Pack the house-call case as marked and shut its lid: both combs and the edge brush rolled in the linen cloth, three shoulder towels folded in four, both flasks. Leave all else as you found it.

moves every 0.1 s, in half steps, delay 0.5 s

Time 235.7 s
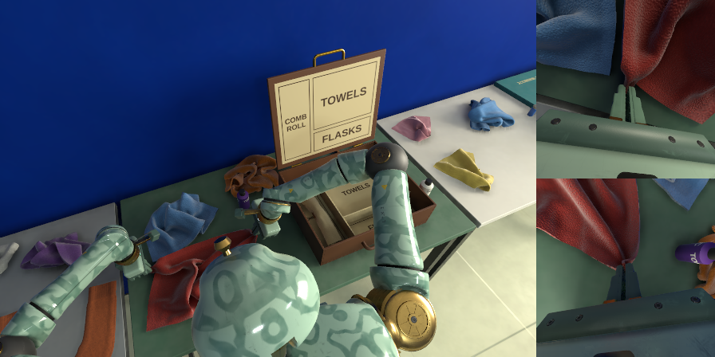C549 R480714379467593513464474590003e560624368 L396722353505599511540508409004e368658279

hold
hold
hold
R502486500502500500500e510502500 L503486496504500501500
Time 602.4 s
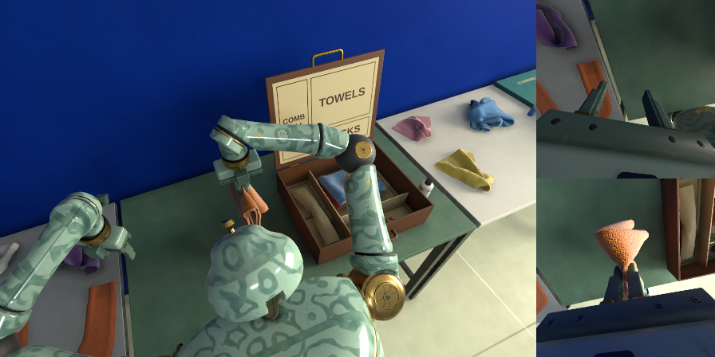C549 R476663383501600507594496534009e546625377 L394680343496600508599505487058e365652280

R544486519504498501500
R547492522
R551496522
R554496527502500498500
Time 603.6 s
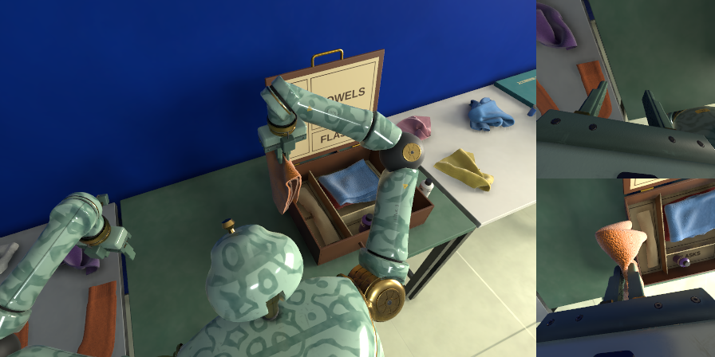C549 R505649397501599513593494535009e569619370 L394680343497600508599505487058e365652280

R564498532502500498500
R562498530502498498500e531516495
R560498530e529518498
R558498528502500498500e523514498
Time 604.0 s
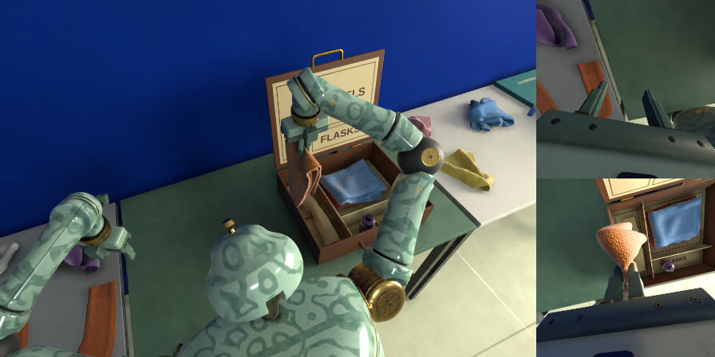C549 R520648404502599514593493536009e579621367 L394680343497600508599505487058e365652280

R556500527
R556500527503500496500
R556502527e517512497
R556504527e516514499
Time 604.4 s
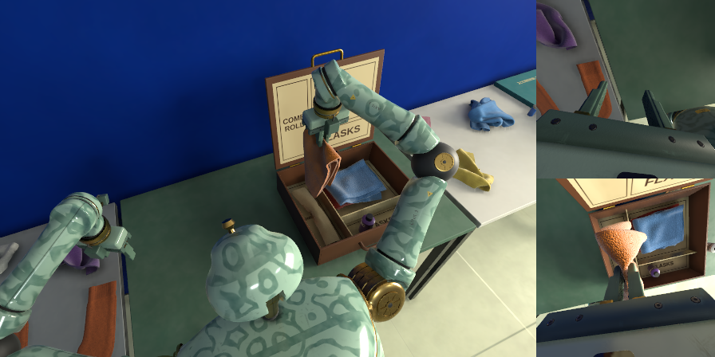C549 R534648412502599515593492536009e586624365 L394679343497600508599505487058e365652280

R556506527500500498500e517512497
R557506525503500496500e514510498
R555506525e514516502
R552508527
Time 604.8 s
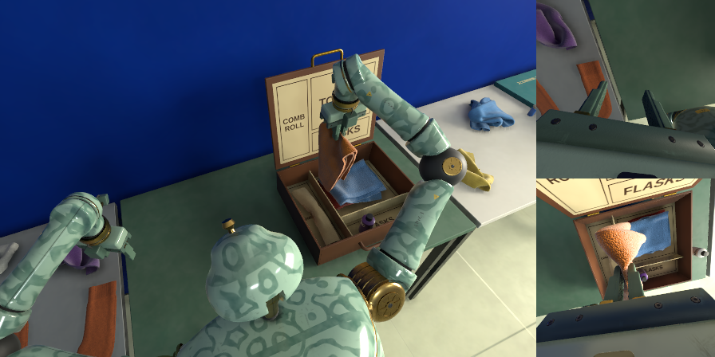C549 R546649418503599516593491536009e591626364 L394680344496600508599505487058e365652280

R550508526501500496500
R547510522
R543510521
R541510521502500498500
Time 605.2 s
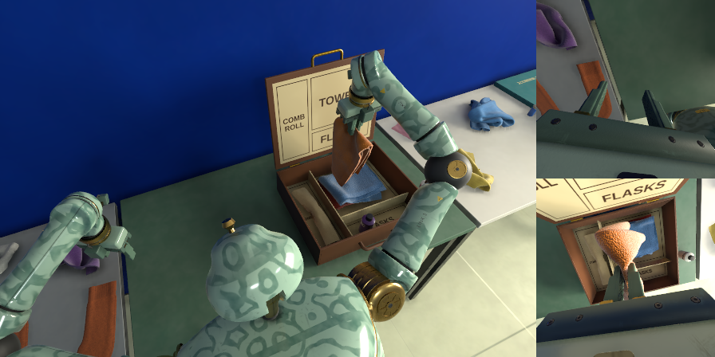C549 R558650424505599517593490536009e595629364 L394679343496600508599505487058e365652280

R538510518503500496500
R534512516
R530514515501500496500
R530516515499502496500
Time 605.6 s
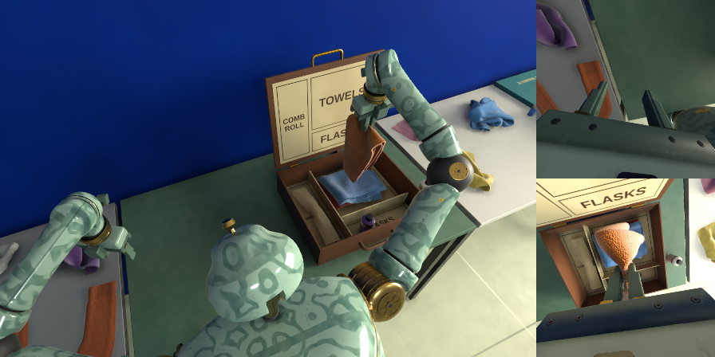C549 R569652430506598517593488536009e597632364 L394680343496600508599505487058e365652280

R526516514499500496500e500516510
R524518512499500494500e502520511
R520520511e503514507
R517516509501500496500
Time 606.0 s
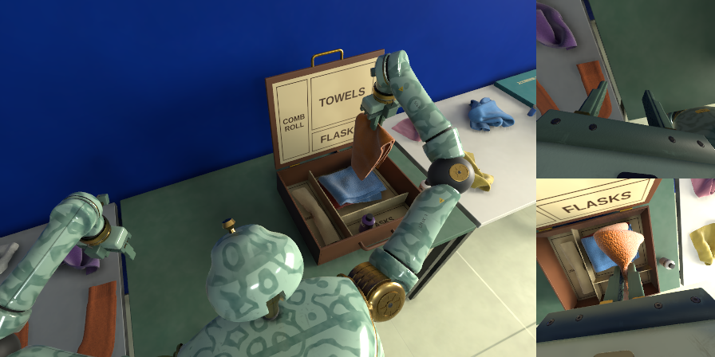C549 R577655434507598517593487536009e598634364 L394679343496600508599505487058e365652280

R512512504
R506506501500500498500
R502500500500500498500
hold
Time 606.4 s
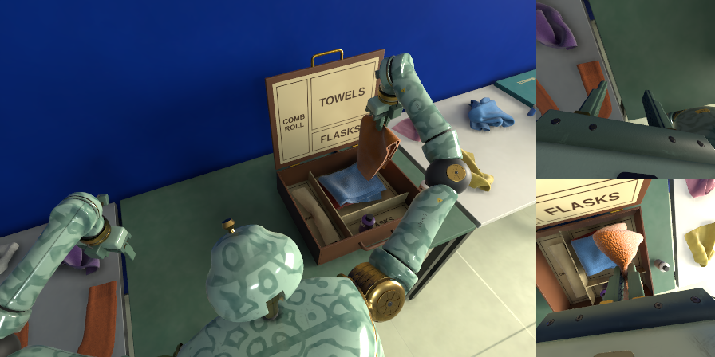C549 R583659437510598516592485535009e598637366 L394680344496600508599505487058e365652280

R500498498
hold
hold
hold
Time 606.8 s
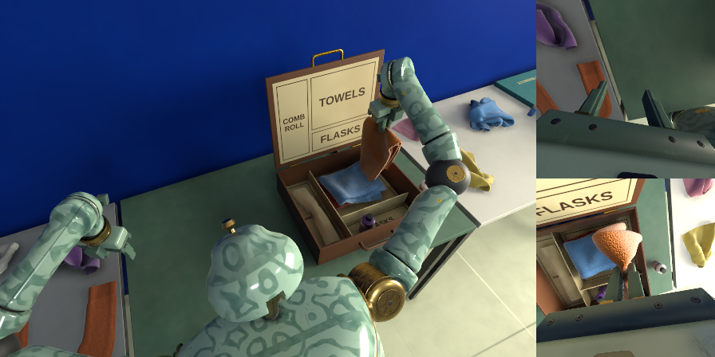C549 R585662438512598516592483535009e599638367 L394679344496600508599505487058e365652280

hold
hold
hold
hold
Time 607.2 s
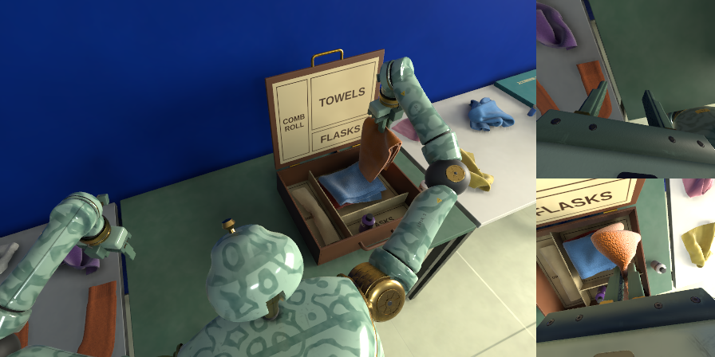C549 R585662438512598516592483535009e599638367 L394680343496600508599505487058e365652280

hold
hold
hold
R506500501
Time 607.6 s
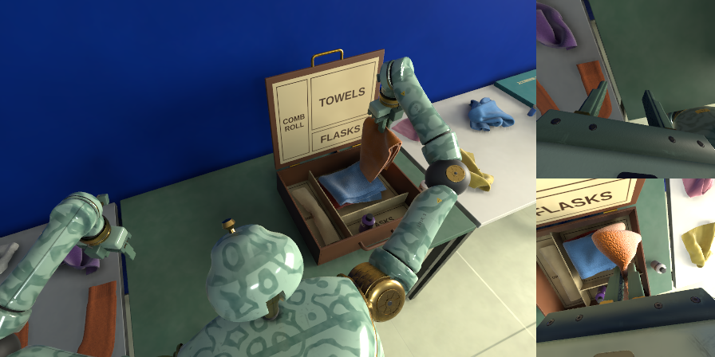C549 R585662438512598516592483535009e599638367 L394680343496600508599505487058e365652280

R511500506498500498500
R519502509496500497500
R521504509494500497500
R521506507494500497500
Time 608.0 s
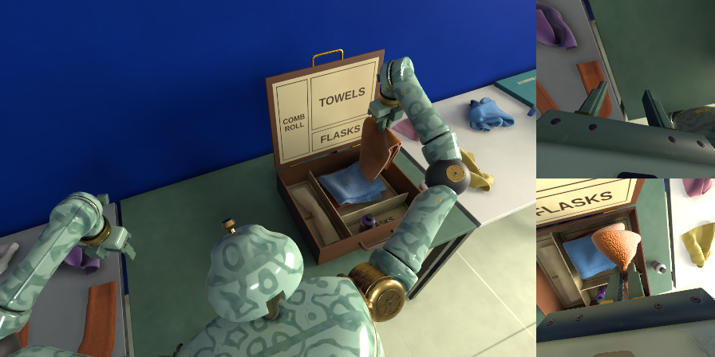C549 R585662438512598516592483535009e599638367 L394680343496600508599505487058e365652280

R517508507497500495500
R513508506497500495500
R510508504494500497500
R506510501
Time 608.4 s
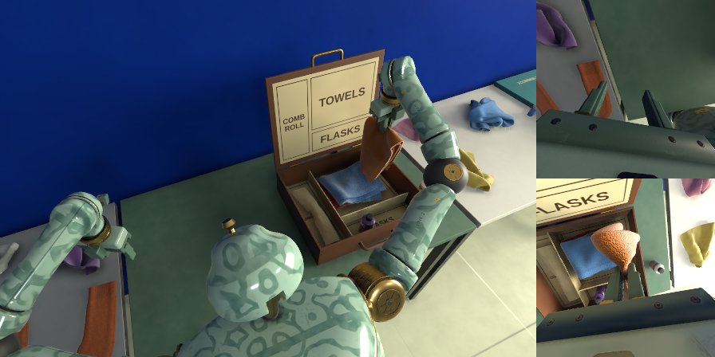C549 R588662440513598514592483535009e597638368 L394680343496600508599505487058e365652280

R502512498498498498500
R498512498
R496512497
R494512497
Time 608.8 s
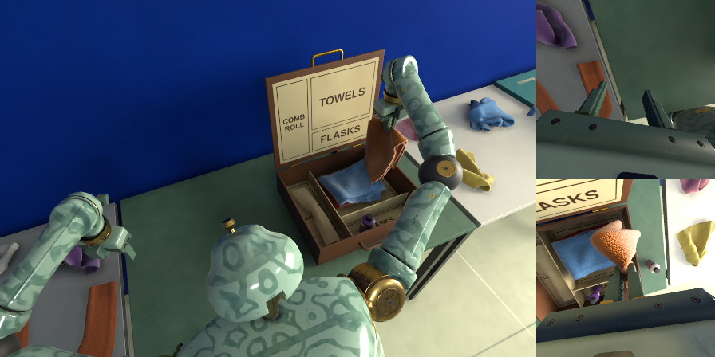C549 R591664441515598510592482536009e595637369 L394679343496600508599505487058e365652280

R495512495500500498500
R489512494
R485510494502500498500
R483510491503500496500
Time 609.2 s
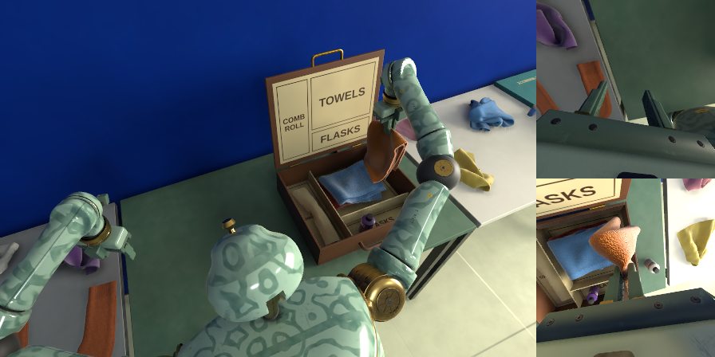C549 R592667442516598508591482537009e595638370 L394679343496600508599505487058e365652280

R482510489
R481512491500500498500
R481512491501500496500
R483514491
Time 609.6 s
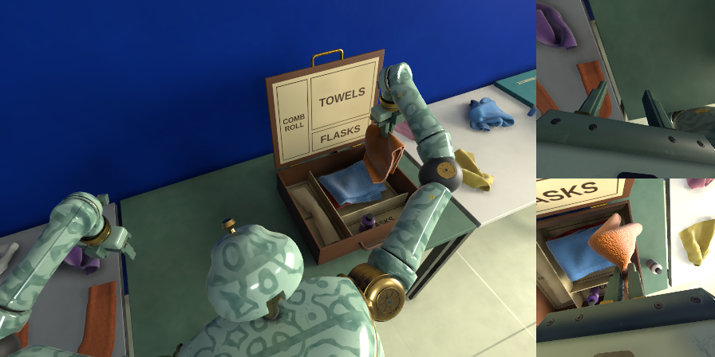C549 R590670441516598508591482537009e597640370 L394679343496600508599505487058e365652280

R483516491500500498500
R481518491500500498500
R481518493501500496500
R481516491501500496500
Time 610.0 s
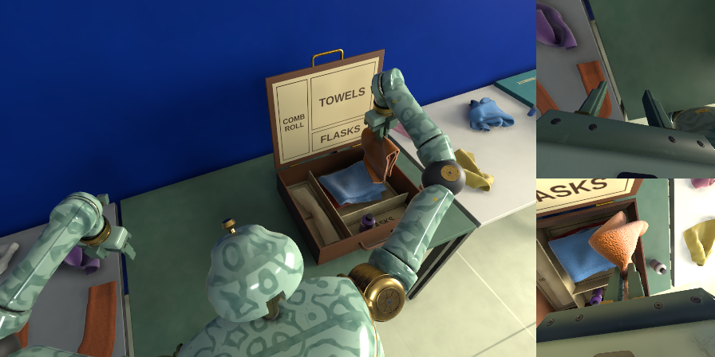C549 R586673439518598510591480536009e599642369 L394679343496600508599505487058e365652280

R481518491
R481518491502500498500
R481520491503500496500
R479520491
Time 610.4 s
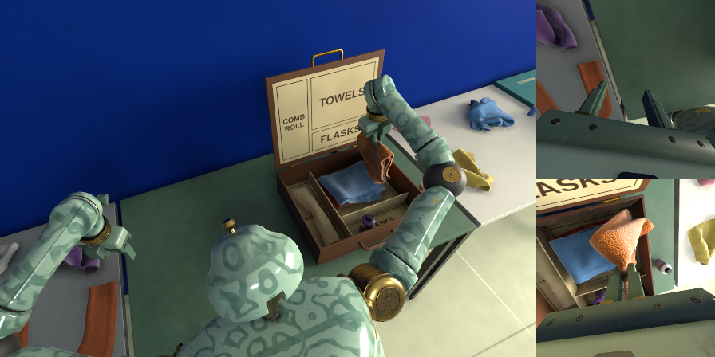C549 R582677438520597510591478536009e600643369 L394679344496600508599505487058e365652280

R479520491501500496500
R481520491503500496500
R481520491503500496500
R481520491501500494500
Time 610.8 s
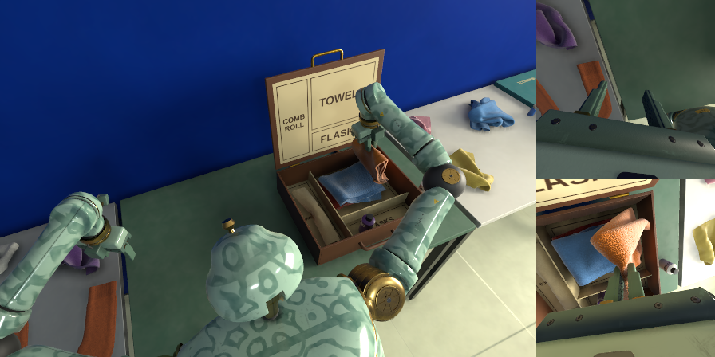C549 R578681436522597511590476536009e601645369 L394679344496600508599505487058e365652280

R479522491501500494500
R479522491503500496500
R479522491503500496500
R481522491501500496500
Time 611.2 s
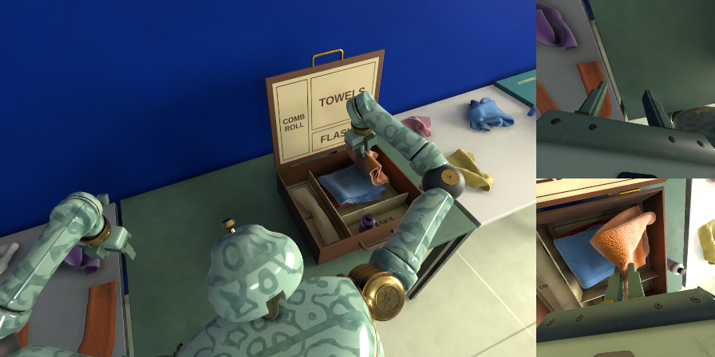C549 R574685434525596512589473535009e601647370 L394680344496600508599505487058e365652280

R481522491501500496500
R483518491503500496500
R487514494
R492506497500500498500
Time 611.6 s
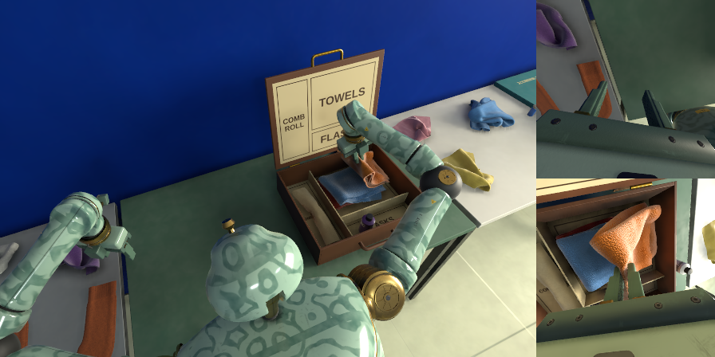C549 R569690432528595513589469535009e600649371 L394680344496600508599505487058e365652280

hold
hold
hold
hold
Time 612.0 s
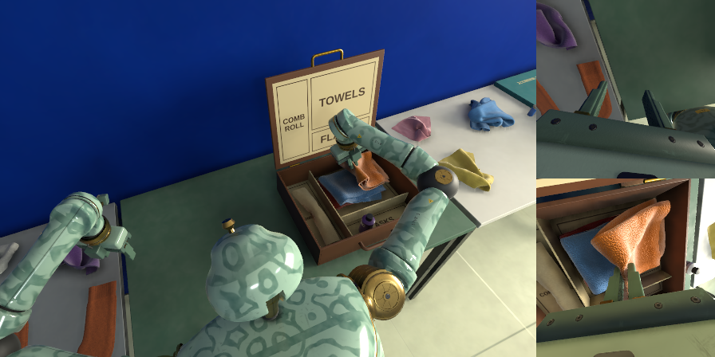C549 R565695431530594514588467534009e600650372 L394680344496600508599505487058e365652280

hold
R496504497502500498500
R493510495503500496500
R487514492501500494500
R483516491501500494500
R483518491503500494500
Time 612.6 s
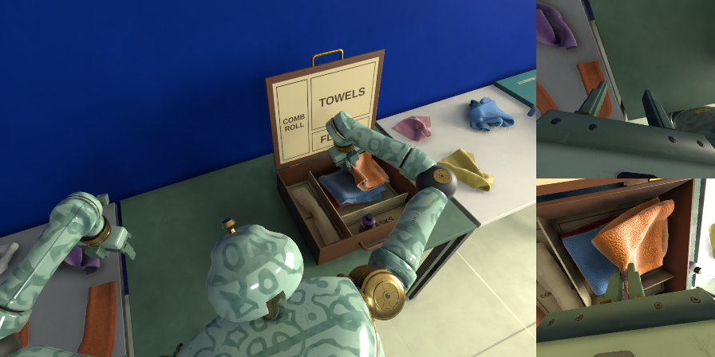C549 R564696430531594514588466534009e599650373 L394679343496600508599505487058e365652280

R483520491503500492500
R483518491503500492500
R483518489503500494500
R485518492503500494500
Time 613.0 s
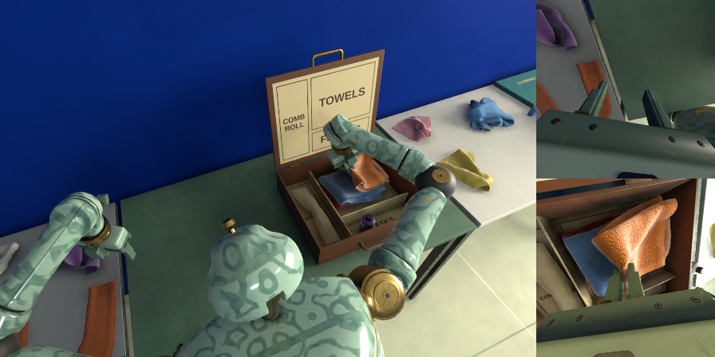C549 R563698430533593515587464534009e598651373 L394679343496600508599505487058e365652280

R487518492503500494500
R487518492501500494500
R487516492501500494500
R487514492503500494500
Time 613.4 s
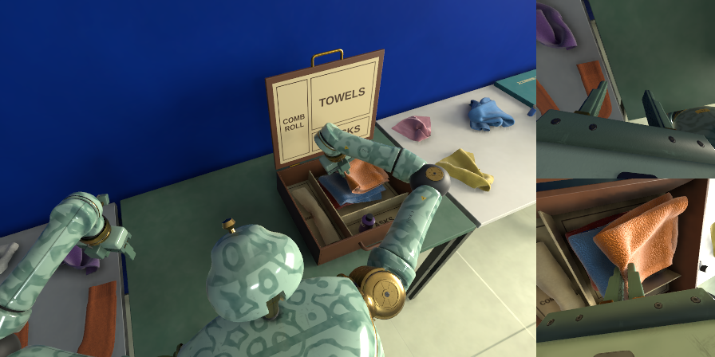C549 R559703428537591517585459533009e596652375 L394679343496600508599505487058e365652280

R487514492503500494500
R489514494
R491514494503500496500
R493512495503500496500
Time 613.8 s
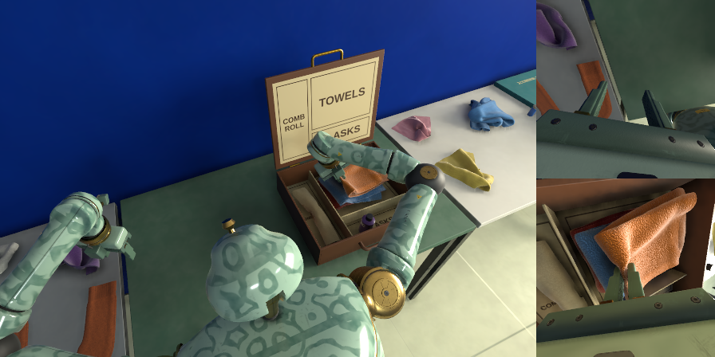C549 R556707426541590518583455533009e594653377 L394680343496600508599505487058e365652280

R495508495501500496500
R496502497
hold
hold
